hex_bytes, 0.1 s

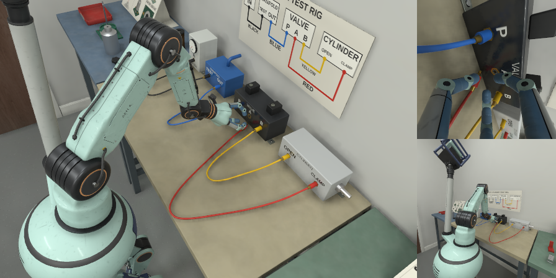R 151 878 933, 79 53 30, 61 -67 -42, 31, tips 0 -23 147, 21 12 147, -20 12 147. Base. Camera 924, 2 73 68, 100 -2 0

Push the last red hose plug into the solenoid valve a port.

7EA8128208BE826876C80800800800800800800800800800800800800
